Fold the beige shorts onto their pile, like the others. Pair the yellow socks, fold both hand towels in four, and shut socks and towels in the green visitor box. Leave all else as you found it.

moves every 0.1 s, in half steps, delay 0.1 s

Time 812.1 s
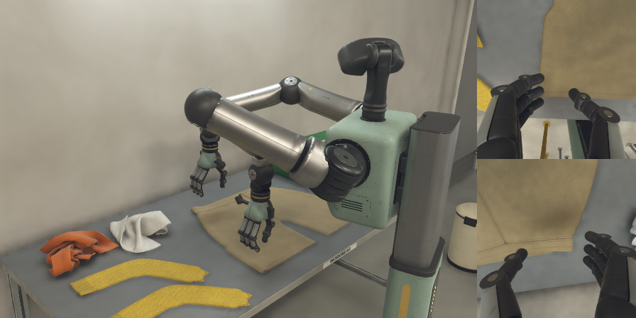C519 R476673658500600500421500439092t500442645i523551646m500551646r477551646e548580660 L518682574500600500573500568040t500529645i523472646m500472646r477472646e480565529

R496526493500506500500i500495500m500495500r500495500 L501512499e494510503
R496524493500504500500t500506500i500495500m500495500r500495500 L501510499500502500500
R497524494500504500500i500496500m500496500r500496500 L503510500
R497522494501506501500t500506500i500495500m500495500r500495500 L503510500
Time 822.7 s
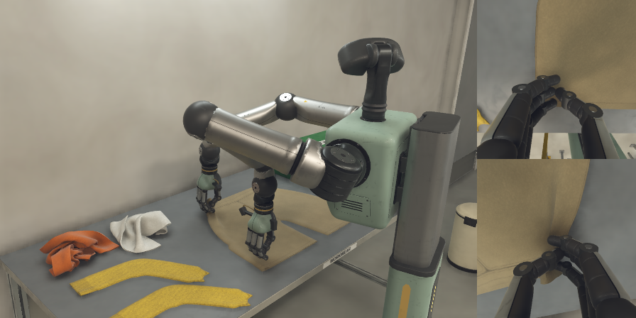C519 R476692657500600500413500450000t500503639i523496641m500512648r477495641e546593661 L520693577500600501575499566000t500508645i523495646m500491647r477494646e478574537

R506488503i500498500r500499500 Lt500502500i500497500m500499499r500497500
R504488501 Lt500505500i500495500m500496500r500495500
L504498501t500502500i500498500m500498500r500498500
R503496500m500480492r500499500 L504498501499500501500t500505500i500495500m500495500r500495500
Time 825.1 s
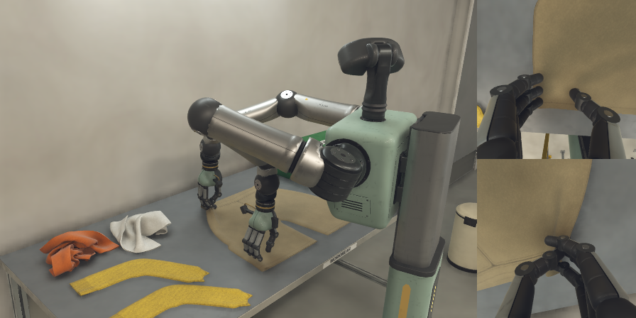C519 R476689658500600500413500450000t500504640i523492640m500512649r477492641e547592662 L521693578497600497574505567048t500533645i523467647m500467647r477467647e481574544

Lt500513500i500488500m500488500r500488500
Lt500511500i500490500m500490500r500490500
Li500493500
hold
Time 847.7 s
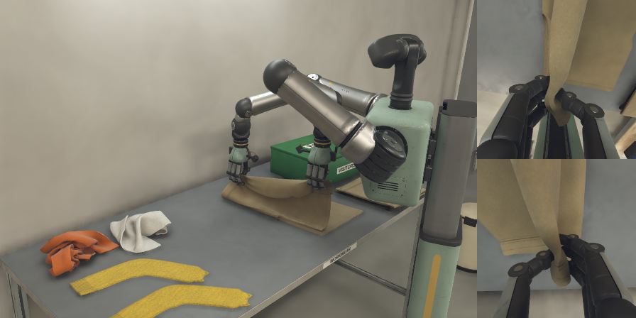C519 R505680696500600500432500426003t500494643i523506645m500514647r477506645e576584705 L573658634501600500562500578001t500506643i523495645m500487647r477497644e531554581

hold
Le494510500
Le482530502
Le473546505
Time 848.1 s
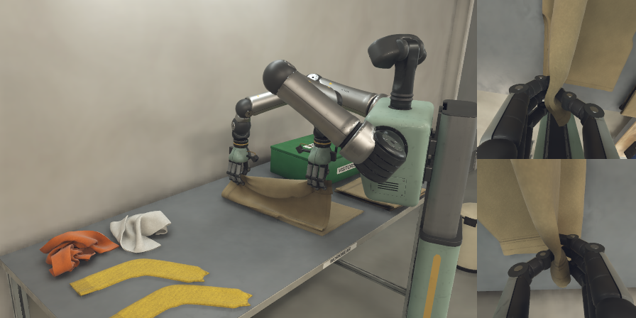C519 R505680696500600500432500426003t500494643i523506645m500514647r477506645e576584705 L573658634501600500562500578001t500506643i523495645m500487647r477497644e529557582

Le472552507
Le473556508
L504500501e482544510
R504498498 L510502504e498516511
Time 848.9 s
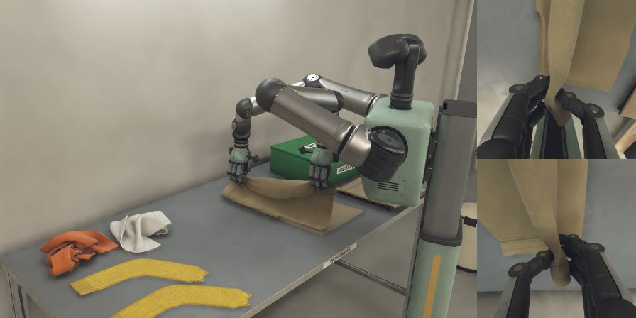C519 R506680696500600500433500426002t500494643i523506645m500514647r477506645e576584705 L577661638500600500562500578001t500506643i523495645m500487647r477497644e527569590

R507506501500496500500 L536526529
R508506500 L536526529
R508508500501496501500 L535526527
R507508501t500510496 L530526523
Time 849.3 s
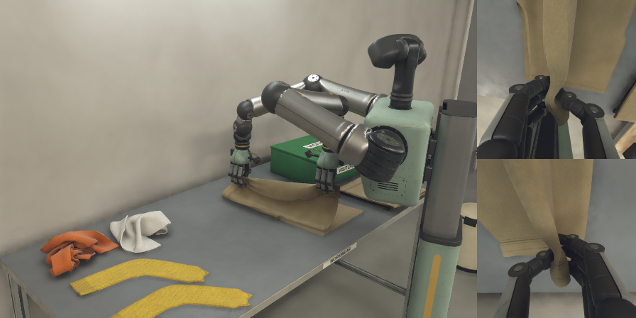C519 R507682697500600500435500424002t500494643i523506645m500514647r477506645e577585706 L585667645500600500562500578001t500506643i523494645m500487647r477497644e532573599

R509510503500498500500 L526528519
R509510503500496500500 L523528516
R507510501i500497499r500496499 L522530515
R507508501500496500500t500510495i500496499m500488496 L522532515
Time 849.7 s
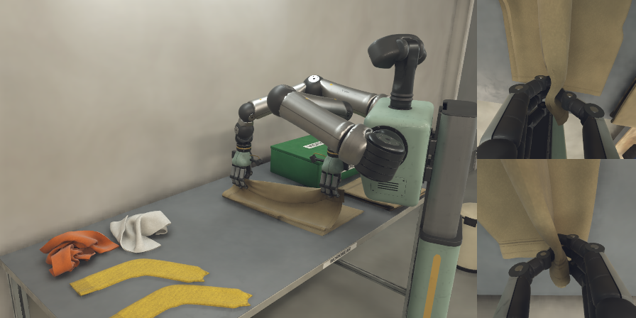C519 R508685698500600500437500423002t500494643i523506645m500514648r477507645e578586708 L589674649500600500562500578001t500506643i523494645m500487647r477497644e537577606

R508508500 L520534514500502500500
R508508500500498500500r500496498 L517536514
R507508501500498500500 L519538512503502500500
R506506503500496500500 L517536511503502500500
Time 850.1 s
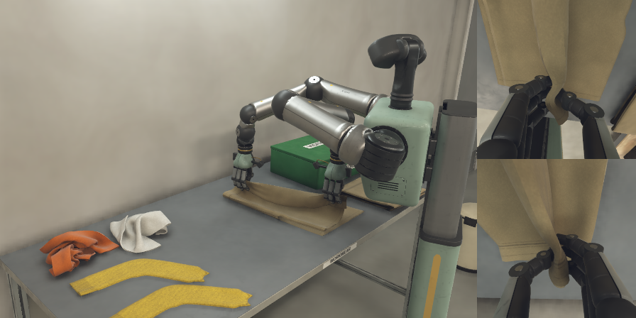C519 R510687699500600500438500421002t500494643i523505645m500514648r477505645e578587709 L593682653500600500563500577001t500506643i523494645m500487647r477497644e541582611

R506506500 L516532509500502500500
R506504500501498501500 L512526508500502500500
R504502498501498501500 L511522505
R503500500500498500500 L509514503e499522504
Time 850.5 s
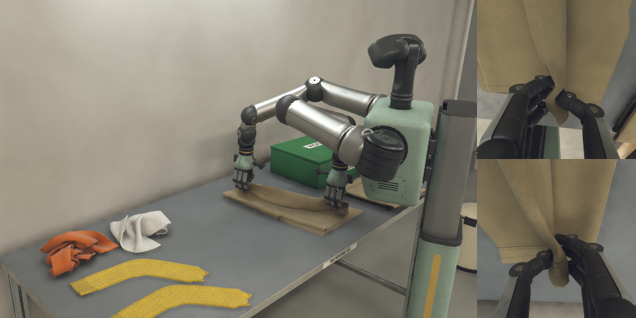C519 R511689699500600500440500420002t500494643i523505645m500514648r477505645e579588710 L596688655500600500564500577001t500506643i523494645m500487647r477497644e544586614

L506508500501502501500e496520502
hold
hold
hold
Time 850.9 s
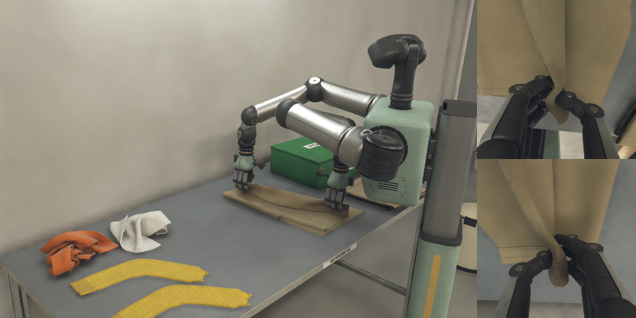C519 R511689699500600500440500420002t500494643i523505645m500514648r477505645e579588710 L596689655500600500565500576001t500506643i523494645m500487647r477497644e544589615

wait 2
Rr500497499 Lt500491496i500503499
Rt500504498i500500499m500491497r500499500 L501498499501500499500t500496498i500501499m500509497r500498500
R503498497t500495501i500506501m500497498r500506501 L503498500t500505501i500495501m500502499r500492502
R504498498t500494502m500497499r500505502 L504500498501500499500t500506502i500495501
R504498501t500490502i500509502m500500499r500509501 L506500500503500497500t500510502i500492501m500499499r500490502
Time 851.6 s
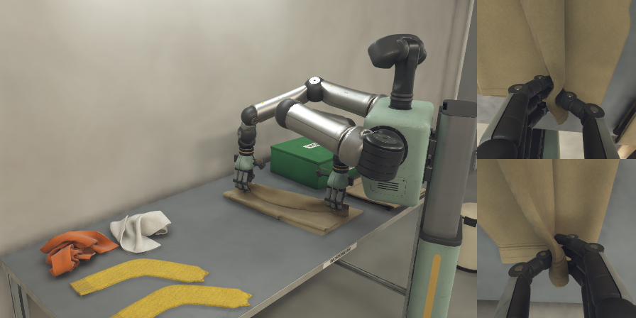C519 R511689699500600500440500420004t500492643i523508645m500513647r477508646e579588710 L596689656500600501565499576003t500508643i523492646m500487647r477494645e543589615

R506498503t500493502i500504501m500499499r500504501 L504498501i500496501m500500499r500496501
R506498503t500490501i500505501m500503500r500505500 L504498501501500499500t500508501i500495501m500497500r500494501
R507498501t500495500i500501500m500501500r500501500 L504498501503500497500t500502500i500499500m500499500r500498500
R507498501t500496500i500504500m500505500r500504500 L506498503t500504500i500496500m500495500r500495500
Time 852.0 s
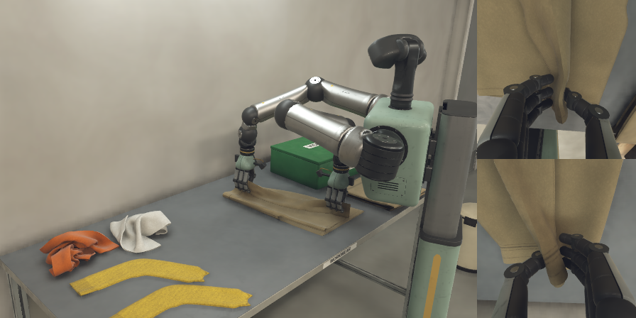C519 R512689700500600500440500420013t500483645i523514647m500513647r477514647e580588711 L597690656502600502565497576013t500517645i523486647m500486646r477487647e542590614

R506498503t500501500i500502500m500502500r500502500 L506498503503500497500t500501500i500498500m500498500r500498500
R507498504t500498500i500505500m500505500r500505500 L506498503503500497500t500504500i500495500m500495500r500495500
R509498503t500500499i500502500m500502500r500502500 L506498503503500497500t500501500i500498500m500498500r500498500
R509498503t500496500i500505500m500505500r500504500 L507500504503500497500t500504500i500496500m500495500r500495500
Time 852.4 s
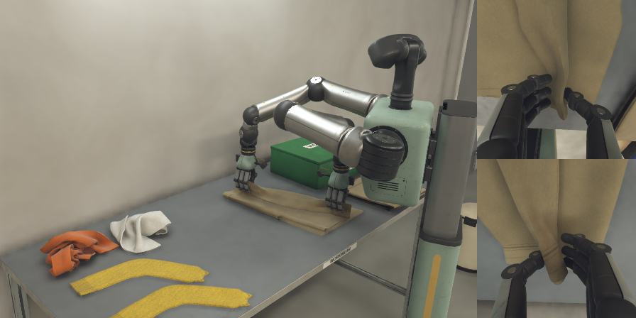C519 R513689702500600500440500420019t500481645i523517647m500517647r477518647e581588712 L598689658504600504565494576019t500519645i523482647m500483646r477483647e542590614

R507498504t500499500i500501500m500501500r500501500 L507500504503500497500t500501500i500499500m500499500r500499500
R507498504t500496500i500504500m500504500r500504500 L507498504503500497500t500505500i500496500m500496500r500496500
R509498505t500499500i500501500m500501500r500501500 L507498504t500501500i500499500m500499500r500499500
R509498505t500495500i500504500m500504500r500504500 L507498504503500497500t500505500i500496500m500496500r500496500
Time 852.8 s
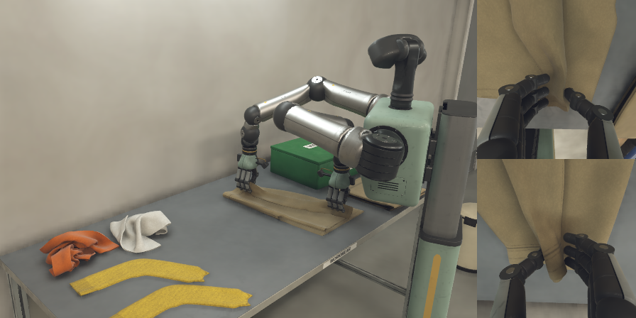C519 R514689703500600500440500420025t500478645i523520647m500520647r477521647e583588714 L600690659507600506565491576025t500522645i523480647m500480646r477480647e542591614

R509498503t500499500i500501500m500501500r500501500 L507498504t500501500i500499500m500499500r500499500
R509498503503498500500t500496500i500504500m500504500r500504500 L507498504504500498500t500504500i500496500m500496500r500496500
R507498504t500499500i500501500m500501500r500501500 L507498504504500498500t500501500i500499500m500499500r500499500
R507498504500500500500t500496500i500504500m500504500r500504500 L506498503503500497500t500504500i500496500m500496500r500496500
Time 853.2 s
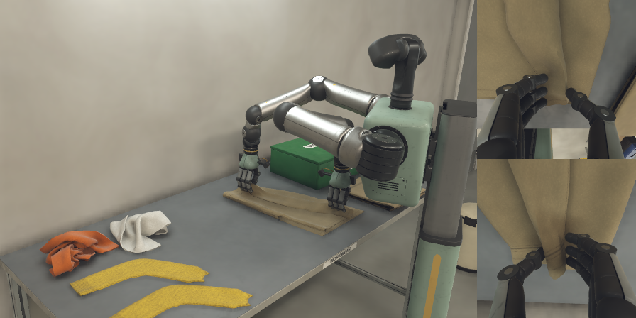C519 R516689704500600501441501419030t500475645i523523647m500523647r477523647e584587715 L601690661508599508565489576030t500525645i523477647m500477647r477477647e542592614

R509500503t500499500i500501500m500501500r500501500 L506498503503500497500t500501500i500499500m500499500r500499500
R507500501t500496500i500504500m500504500r500504500 L506500503503500497500t500504500i500496500m500496500r500496500
R506498503t500499500i500501500m500501500r500501500 L506500503503500497500t500501500i500499500m500499500r500499500
R504498501t500496500i500504500m500504500r500504500 L504498501503498497500t500504500i500496500m500496500r500496500
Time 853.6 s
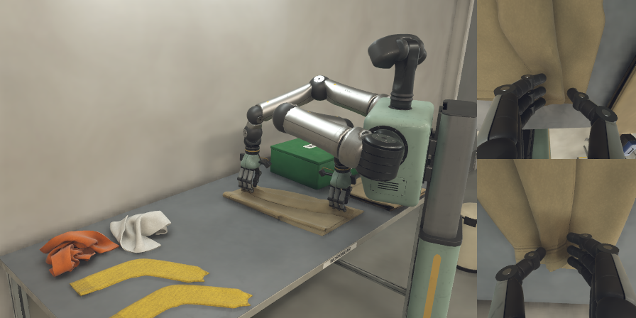C519 R517689705500600500441500419036t500473645i523526647m500526647r477526647e585587716 L602690662510599510564486575036t500527645i523474647m500474647r477474647e541593613

R506498500t500499500i500501500m500501500r500501500 L506498500t500501500i500499500m500499500r500499500
R506498500t500496500i500504500m500504500r500504500 L506498500501500499500t500504500i500496500m500496500r500496500
Rt500499500i500500499m500501500r500500499 Lt500501500i500499500m500499500r500499500
R503498500t500496500i500504500m500504500r500503500 L503498500503500497500t500504500i500496500m500496500r500496500
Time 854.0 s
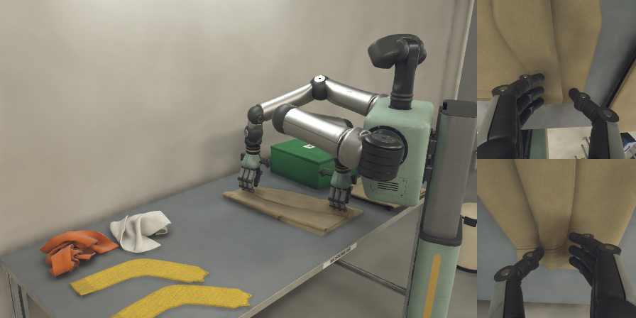C519 R518689706500600500441500419041t500470645i523529647m500529647r477529647e586587716 L603690662512599511564484575041t500530645i523471647m500471647r477471647e541593613

Rt500493500i500506500m500506500r500506500 Lt500507500i500494500m500494500r500494500
Rt500490500i500510500m500509500r500510500 Lt500510500i500490500m500491500r500490500
Rt500488500i500511500m500511500r500512500 Lt500512500i500489500m500489500r500489500
Rt500488500i500512500m500512500r500512500 Lt500513500i500488500m500488500r500488500
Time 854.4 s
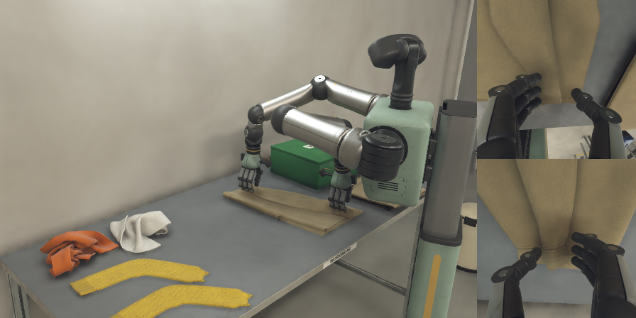C519 R518689706500600500441500419054t500464645i523535647m500535647r477535647e586587716 L604689663513598512563483575054t500537645i523464647m500465647r477464647e540593613

Rt500488500i500511500m500511500r500511500 Lt500512500i500489500m500489500r500489500
hold
hold
R503496491505498494500t500500499i500499500m500500499r500499500 L491498497501498499500t500500499i500500499m500501500r500500499
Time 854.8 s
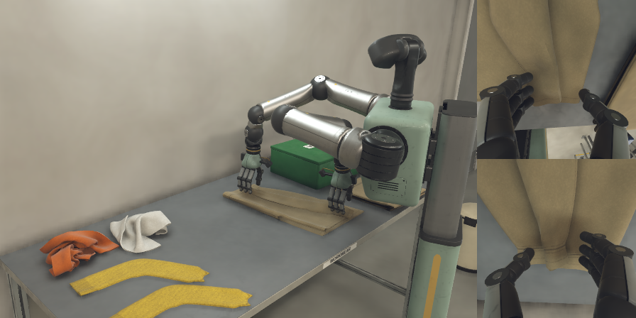C519 R518689706500600500441500419077t500452646i523547647m500547647r477547647e586587716 L604690663513598512563483575078t500548646i523453647m500453647r477453647e540593613

R505494486510496490500t500505500i500495500m500496500r500495500 L483496498501494499500t500495500i500504500m500505500r500504500
R505492477512496487500m500495500 L472492498501492499500i500505500r500505500
R508492474515496484500t500504500i500495500m500495500r500495500 L465492500503492497500t500496500i500505500m500505500r500505500
R511494474514496485500i500495500m500495500r500495500e460490452 L463494501503492497500i500505500m500505500r500505500
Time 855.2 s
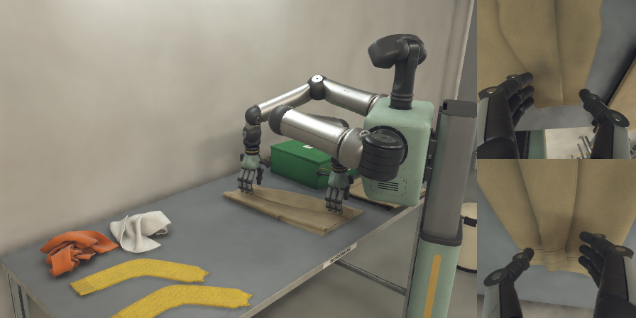C519 R519689704508599507443511418071t500455645i523543647m500544647r477543647e579586709 L599689663513598513560481578071t500545645i523456647m500457647r477456647e535593609

R512496476511496488500t500502500m500496500e469492460 L465496500501494499500i500505500r500505500
R514498480507498493500t500504500i500497500m500497500r500497500e482500478 L470498500501496499500t500496500
R515502484 L475504501t500499500i500501500m500501500r500501500
R517506485t500501500 L477510501t500493500i500503500m500504500r500503500
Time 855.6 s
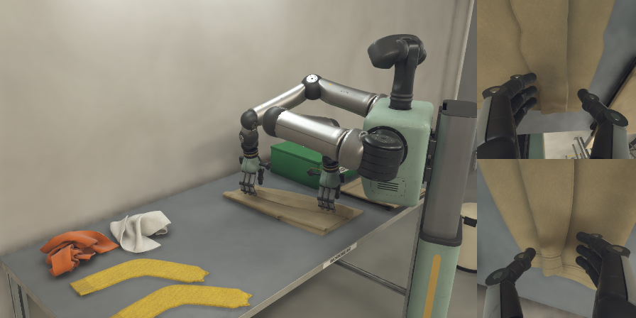C519 R521688699515598515446520418065t500457645i523539647m500539647r477539647e576585705 L592688663515598515556479580065t500543645i523461647m500461647r477461647e531593605

R515508487 L477510501t500498500i500501500m500501500r500501500
R512506490t500506499i500497500m500497500r500497500 L482508499t500496500i500502500m500502500r500502500
R510504493t500501500i500499500m500499500r500499500 L489506498t500500499i500499500m500499500r500499500
R508502497501498499500t500503500i500498500m500498500r500498500 L497504500r500499500
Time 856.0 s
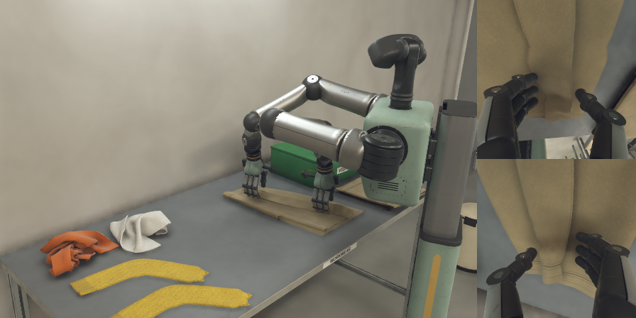C519 R524690698515598514446520418061t500460645i523538647m500538647r477538647e577585706 L587691664515598515556479580060t500540645i523462647m500462647r477462647e530594603

R509500503t500499500i500501500m500501500r500501500 L501500501501500499500r500499500
R509498505 L507498504503500497500
R512496508501500499500 L510498507503500497500
R513496509 L512498508504500498500t500500501
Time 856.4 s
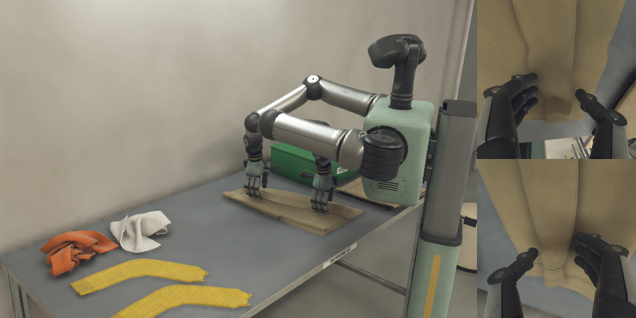C519 R526691699515598515447521418060t500460645i523538647m500538647r477538647e577585707 L588691665516597516556478580061t500540644i523461647m500462647r477461647e530595603

R515498514501500499500 L516496509504502498500
R517498516503500497500 L519496512504502496500
R519498518 L519496515504500496500
R519498518503498497500 L520496516504500496500
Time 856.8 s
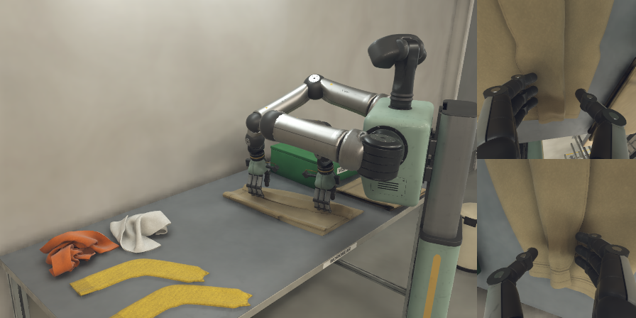C519 R529690702517597516447523418061t500460645i523538647m500538647r477538647e579585709 L591691668518597518556474579061t500540645i523461647m500462647r477461647e531596604

R522498521 L522498518504500496500
R523498522503500497500 L523498519507500496500
R523498522503500497500 L525496520507502496500
R522496521 L526496522504502496500
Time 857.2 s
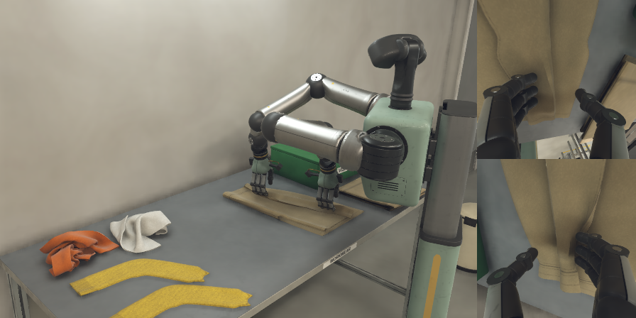C519 R533690707519597518448525418061t500460645i523538647m500538647r477538647e582584712 L596690672522595522555469577061t500540645i523461647m500462647r477461647e533598606

R523496522503500497500 L525496520504500496500i500501500
R525498523 L525496520507500496500
R523498522503498497500 L526496522507500496500
R522498521503498497500e510492507 L526496519504500496500
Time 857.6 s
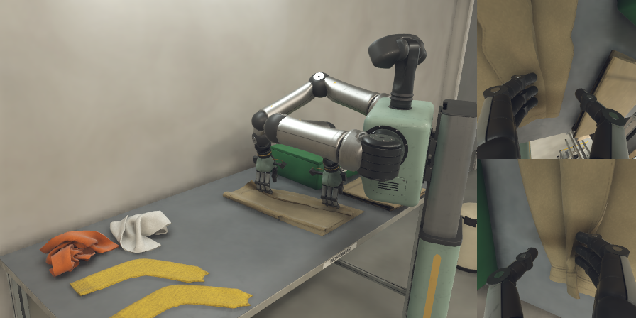C519 R538690713520596519449527418061t500460645i523538647m500538647r477539647e585584715 L601690678525593525555465576061t500540645i523461647m500462647r477461647e535600609

R523498522503500497500 L526498519504500496500
R520496519503500497500 L523498519506502497500
R520498519 L522496518506502497500
R519498518503498497500 L520496516505500494500
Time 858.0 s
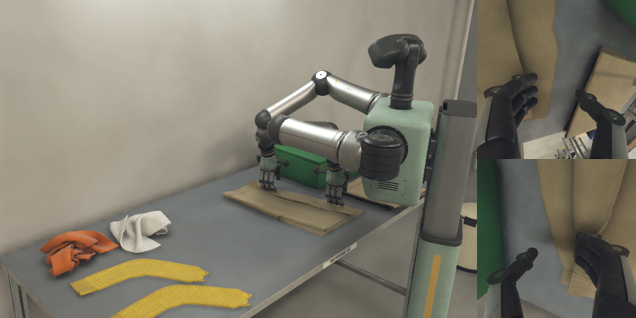C519 R543690718522595521450530418061t500460645i523538647m500538647r477539647e588583717 L606690683528592528555461574061t500540645i523462647m500462647r477461647e538602611

R517498516 L520498516505500494500
R515496514 L517498514
R515496514504500498500 L516496512503500497500
R512498511 L513496509504500496500
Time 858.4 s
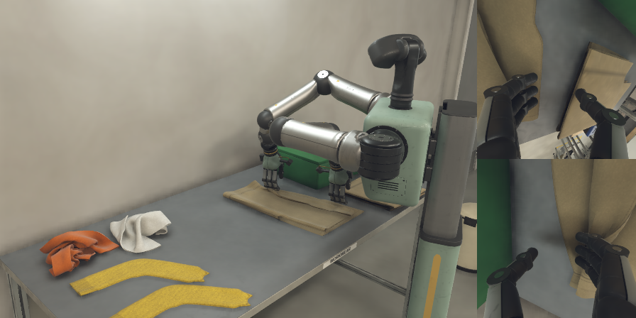C519 R546690722523595522451531418061t500460645i523538647m500538647r477539647e590582719 L610689686530590531553457573061t500540645i523462647m500462647r477461647e540603613

R509498505501500499500 L510498507
R507498504 L506498503504500498500
R506496503501500499500 L506498500504502498500
hold
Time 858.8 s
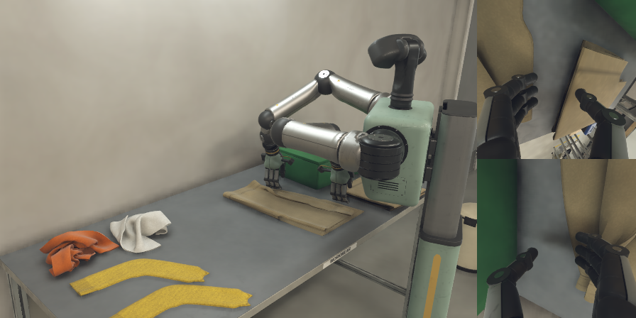C519 R548690724524594524452533419061t500460645i523538647m500538647r477539647e591582720 L612689688532589533553454572061t500540645i523462647m500462647r477461647e540604613

hold
hold
R500492492500498500500t500501500 L500494494t500499500m500501500
R498484484t500504500i500498500m500498500r500498500 L497486489500502500500t500496500i500502500m500502500r500502500
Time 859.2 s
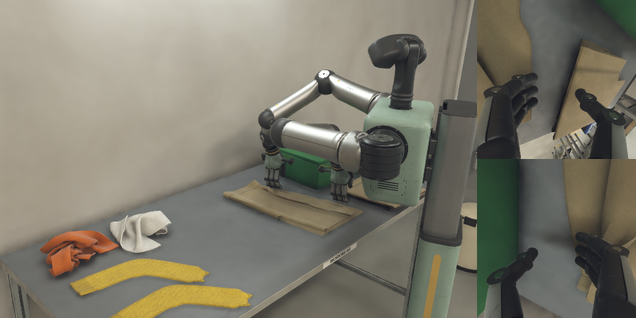C519 R548689723524594524452533419061t500460645i523538647m500538647r477539647e591582719 L612689688533588533553454571061t500540645i523462647m500462647r477461647e539604612

R498476476499496499500t500501500m500499500 L494480483501504501500t500499500r500501500
R499472469500496497500t500504500i500495500m500495500r500495500 L489476479501504501500t500496500i500505500m500504500r500505500
R499476466500496497500t500505500i500495500m500495500r500495500 L489478476503504500500t500495500i500505500m500505500r500505500
R500480465i500495500m500495500r500495500e488480483 L489482473503504500500i500505500m500505500r500505500
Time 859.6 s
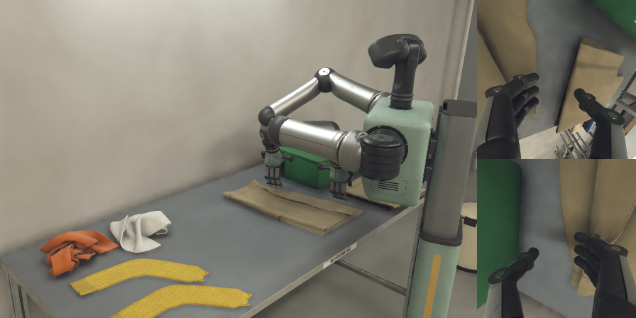C519 R547685718525594525455533417055t500463645i523535647m500535647r477535647e590579718 L610684684533588533555453569054t500537645i523465647m500465647r477465647e536602609

R504490460t500505500i500495500m500495500r500495500e490482485 L491492472t500495500i500505500m500505500r500505500
R509496459t500502500i500499500m500499500r500498500e493492490 L491496469t500494500i500505500m500505500r500505500
R514500456t500507498i500496499m500496499r500496499e493498493 L492500465t500494500i500505500m500505500r500505500
R518500451t500503500i500497500m500497500r500497500e493492490 L490500464t500497499i500501499m500502499r500501499
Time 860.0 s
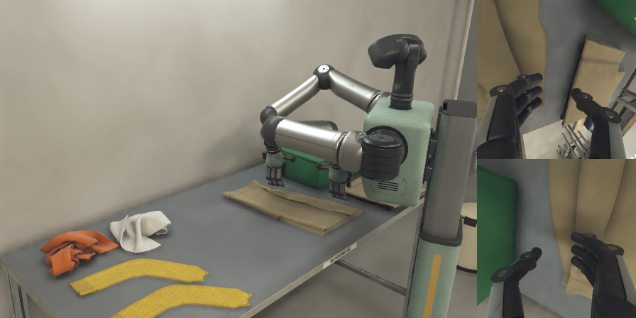C519 R549684710525594525455533417047t500467645i523531647m500531647r477531647e588576715 L608684678534588533556453568043t500531645i523471647m500471647r477470647e531601605

R520500447t500505500i500495500m500495500r500495500e491492489 L490502461t500492498i500504499m500504499r500504499
R520500447t500504500i500495500m500496500r500495500e491498492 L490502461t500497500i500503500m500503500r500503500
R521502451t500504500i500495500m500495500r500495500e491504495 L490502464t500495500i500504500m500504500r500504500
R521504457t500504500i500495500m500495500r500495500e491500492 L493502466t500496500i500504500m500504500r500504500
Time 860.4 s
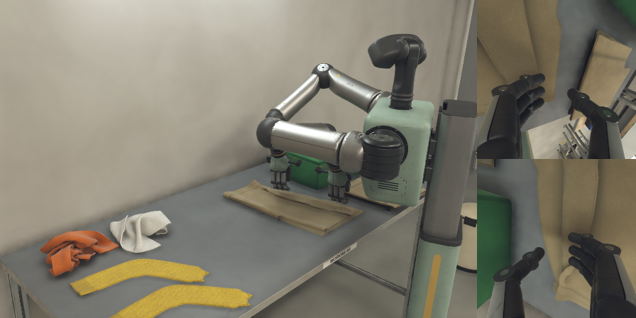C519 R553684699525594525455534417037t500472645i523526647m500527646r477526647e587575714 L606684670534588533556453568035t500527645i523474646m500474646r477473646e527601600

R516504466t500504500i500495500m500495500r500495500e491500492 L496502472t500496500i500505500m500505500r500504500
R511504474t500504500i500496500m500495500e491494489 L498504476t500497500r500504500
R509510481t500502500i500499500m500499500r500499500e490494488 L498510482t500500501i500500501m500499500r500501500
R508516488t500507498i500497499m500497499r500496499e490500490 L501516484t500496499i500501500m500502500r500502500
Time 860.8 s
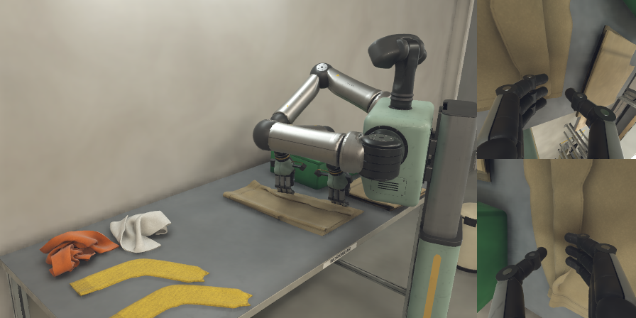C519 R556686694525594525455534417028t500476645i523521647m500521646r477521647e585574711 L605686665534588533556453568027t500523645i523478646m500478646r477477646e525602597

R504518493t500502500i500499500m500499500r500499500e491506495 L501518490t500499500i500501500m500501500r500501500
R501518496t500503500i500498500m500498500r500498500 L500518492t500498499m500501500r500500501
R503510497t500499501i500500501m500500501r500501500 L500510494t500494498i500504499m500502499r500502499
Lt500501500i500501500m500499500r500499500
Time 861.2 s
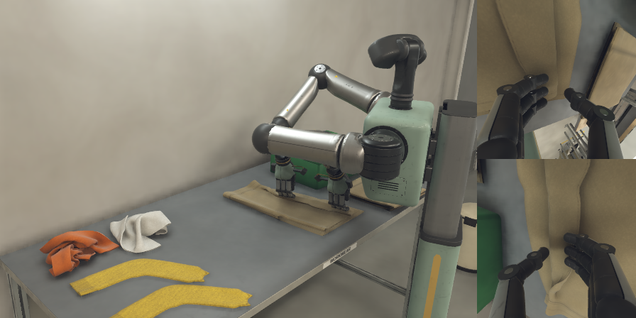C519 R556690693525594525455534417024t500479644i523520646m500520646r477520646e583576710 L605689664534588533556453568024t500521644i523479646m500479646r477478647e524604596

Rr500501500 Lt500501501m500501500r500502500
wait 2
L501500499
R501500499
R501502499 L501500499
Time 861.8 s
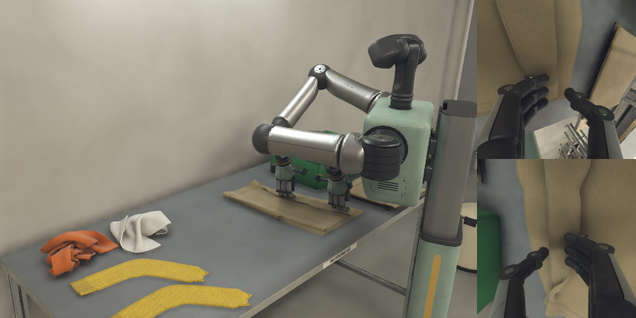C519 R557690693525594525455534417025t500478645i523520647m500521647r477520646e583576711 L605689664534588533556453568024t500522645i523480646m500480646r477480647e525605597

L501500499
R501500499 Lm500499500
R501500499 L501500499
L501502499
